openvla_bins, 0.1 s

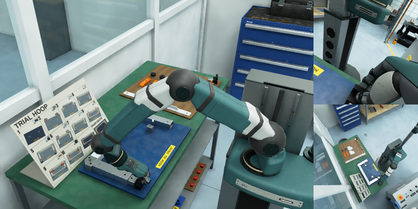R -58 284 1134, 12 63 77, 89 28 -36, 6, tips 15 35 124, 20 56 125, 3 57 125. Base. Camera 1746, 1 -83 -55

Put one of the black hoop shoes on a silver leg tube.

127 128 129 128 128 128 0 128 128 128 128 128 128 128 128 128 128 128 128
